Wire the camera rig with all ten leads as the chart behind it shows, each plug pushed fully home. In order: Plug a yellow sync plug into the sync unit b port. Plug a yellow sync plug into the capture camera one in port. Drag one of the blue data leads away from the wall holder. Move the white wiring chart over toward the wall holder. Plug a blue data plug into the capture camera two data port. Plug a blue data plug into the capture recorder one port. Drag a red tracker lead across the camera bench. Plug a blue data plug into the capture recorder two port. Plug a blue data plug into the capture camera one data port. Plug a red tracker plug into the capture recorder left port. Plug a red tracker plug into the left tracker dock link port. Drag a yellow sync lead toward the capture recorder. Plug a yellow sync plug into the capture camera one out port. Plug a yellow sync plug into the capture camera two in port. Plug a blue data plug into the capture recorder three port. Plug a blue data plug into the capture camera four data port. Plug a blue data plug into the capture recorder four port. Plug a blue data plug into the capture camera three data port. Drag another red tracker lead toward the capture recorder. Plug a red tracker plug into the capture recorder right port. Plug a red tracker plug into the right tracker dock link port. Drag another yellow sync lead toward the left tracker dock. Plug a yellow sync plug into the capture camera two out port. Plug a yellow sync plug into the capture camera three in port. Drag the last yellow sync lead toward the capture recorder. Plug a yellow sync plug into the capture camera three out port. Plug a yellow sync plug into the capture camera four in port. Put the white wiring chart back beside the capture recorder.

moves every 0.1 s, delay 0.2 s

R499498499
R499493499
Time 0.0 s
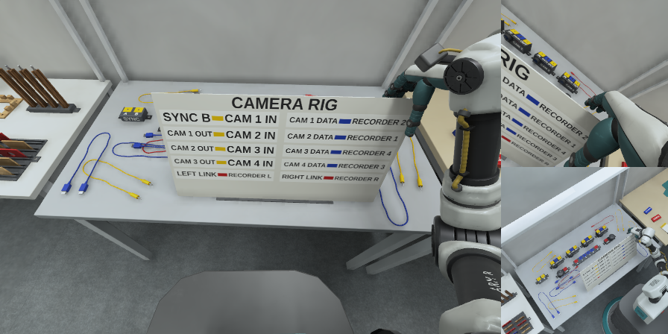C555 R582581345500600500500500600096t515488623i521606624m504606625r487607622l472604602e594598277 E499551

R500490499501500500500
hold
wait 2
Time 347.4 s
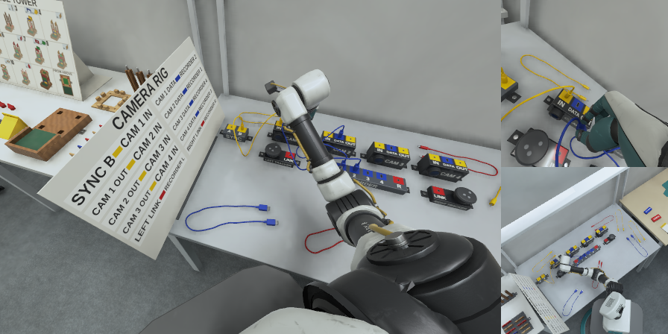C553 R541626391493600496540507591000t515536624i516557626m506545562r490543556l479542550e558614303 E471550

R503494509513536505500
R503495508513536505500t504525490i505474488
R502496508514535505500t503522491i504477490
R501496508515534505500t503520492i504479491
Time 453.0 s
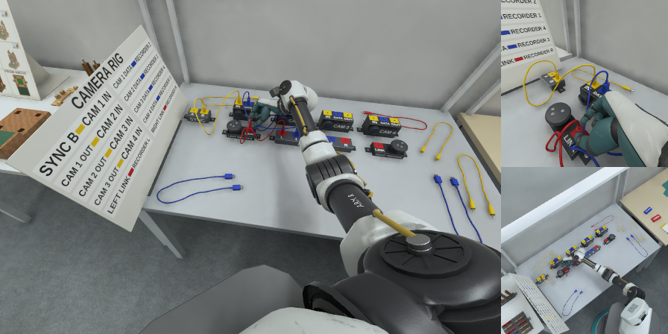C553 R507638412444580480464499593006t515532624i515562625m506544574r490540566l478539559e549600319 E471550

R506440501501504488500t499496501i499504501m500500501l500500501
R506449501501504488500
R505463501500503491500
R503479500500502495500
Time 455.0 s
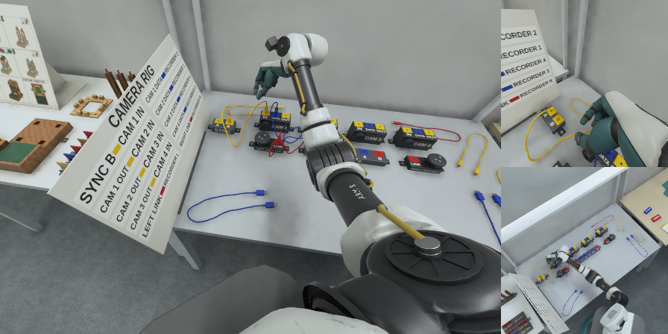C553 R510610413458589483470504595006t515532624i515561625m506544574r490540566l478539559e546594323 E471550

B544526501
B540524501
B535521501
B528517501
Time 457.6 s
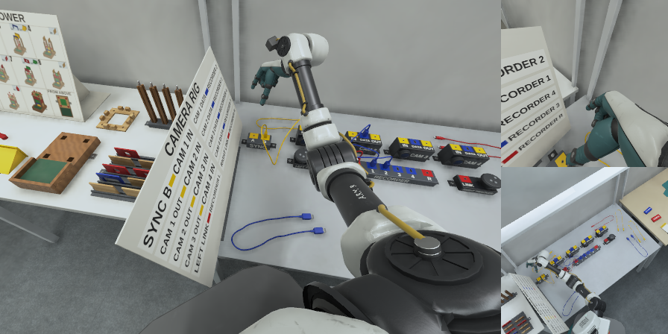C553 R511610413458589483470504595067t515492624i514604624m506544574r490540566l478539559e547594323 E471550

R500499498t499506501i500496501
R503505499501502497500t500516502i500488501
R506514501502503493500i500488500
R510525503503506488500i500492498
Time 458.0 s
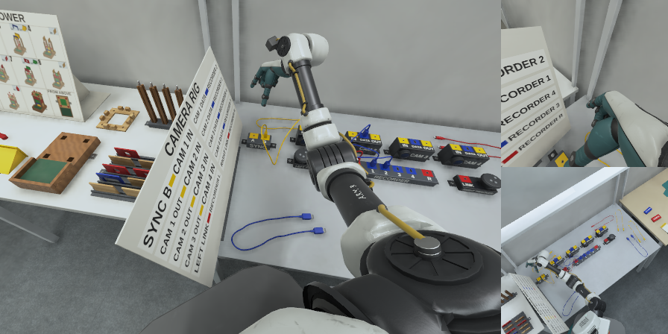C553 R511610413458589483470504595066t515491623i515600626m506544574r490540566l478539559e547595323 E471550

R513534504504507485500i500491488
R516542505505509482500i501488483
R517545506506510480500t500499497i501490486
R517544506506510480500t500504492i501491493
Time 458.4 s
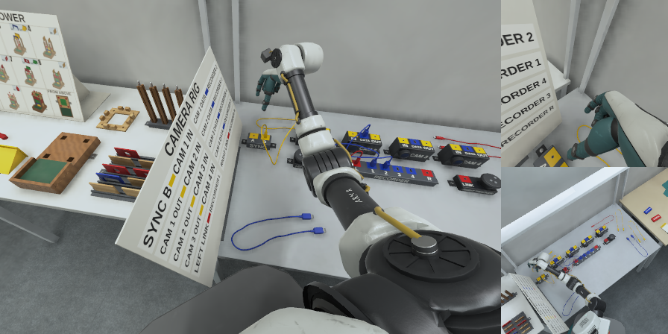C553 R516621415472595490479505598044t516505626i515583618m506544574r490540566l478539559e544600320 E471550

R515540505505509482500t500510485i501490498
R512532504504507485500t500511484i502488500
R509524503504505489500t501510489i501495500
R505512501503503493500t501509495i501495500
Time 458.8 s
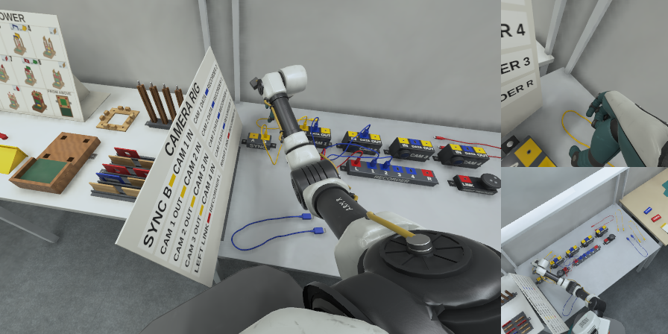C553 R523638418495600498492502600029t516513614i517570608m506544574r490540566l478539559e537605316 E471550

R502504499t501511499
Rt501510500i500497500
R500498499500500500500t501507500i500499500
Rt500498499i500497499m500500499r500500499
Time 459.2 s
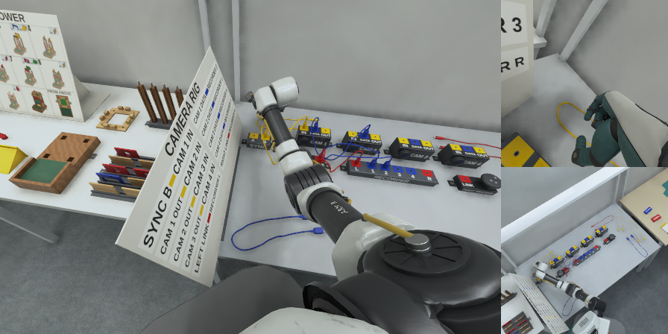C553 R525643419504600500496500600016t517523607i518564608m506544574r490540566l478539559e536606315 E471550

Rt500498500i500499500m500500501r500499500
Rt500502500m500500501r500500501
R500502498500501500500i500501500
R500512497500504500500t500501499i500499499r500501500
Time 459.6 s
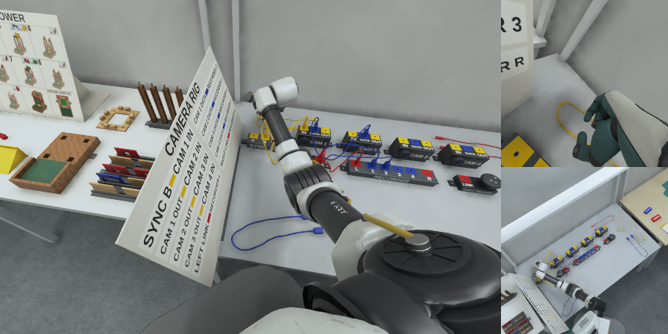C553 R525643419504600500496500600011t517527607i518561608m506544574r490540566l478539559e536605316 E471550

R499522495500506500500t500502500i499500500
R499526495500508500500
R499523496500507500500i500501500
R499518497r500499500
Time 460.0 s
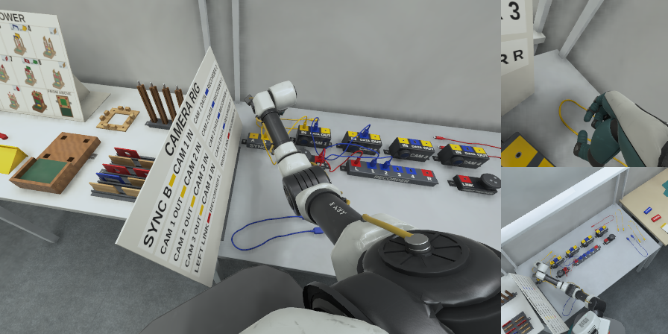C553 R525649418504600500501500600007t517531607i518562608m506544575r490541566l478539559e534607314 E471550

R500511498
hold
hold
hold
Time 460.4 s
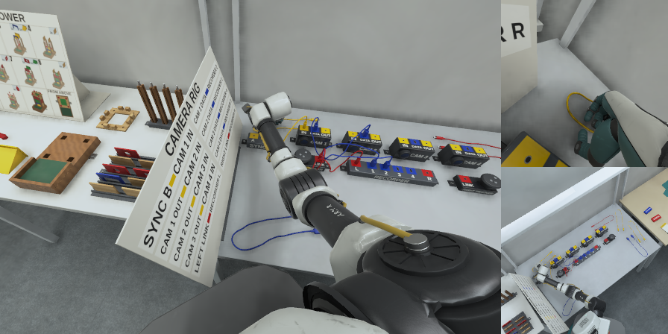C553 R525656418503600499506500600006t517532607i518562607m506544575r490540566l478539559e533607314 E471550

Rt500504500i500496501
hold
Rt500504500i500495501
Ri501495500
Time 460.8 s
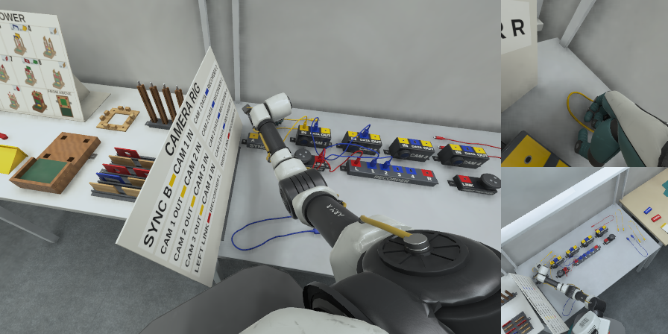C553 R525656418503600500506500600002t517535607i518560608m506544575r490540566l478539559e533607314 E471550

Ri501495500
Rt500497500i501495500
Rt500497500i500498500
Rt500503498i500498499m500500499r500500499
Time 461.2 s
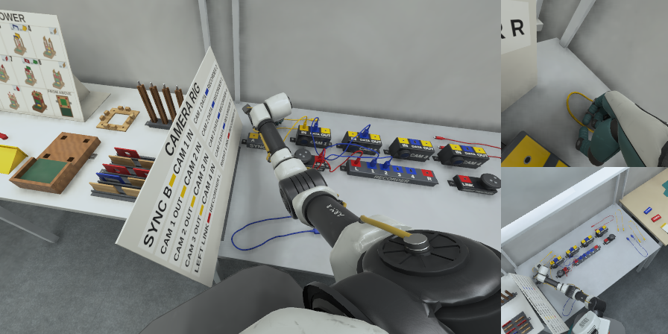C553 R525656418503600500506500600000t517536607i519554608m506544575r490540566l478539559e533607314 E471550

Rt501508496i501495497m500500497r500500497l501500497
Rt501510495i501493496
Rt501508496i501493496m500500497r500500497
Rm500500497r500500497l501500498
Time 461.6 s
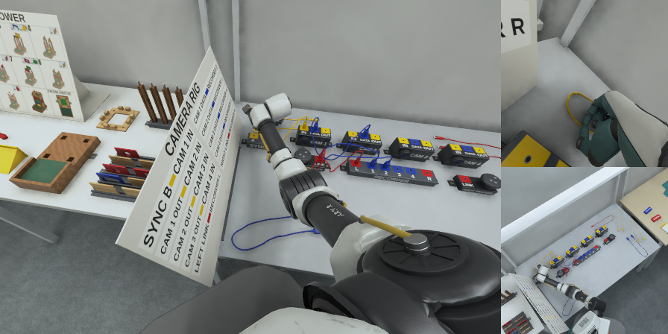C553 R525656418503600499506500600000t518538605i519552606m506544572r490540564l479539557e533607314 E471550

Rt501508496m500500497r500500497l501500498
Rm500500497r500500497l500500498
Rt501509496m500500497r500500497l500500498
Ri501492496m500500497l500500498
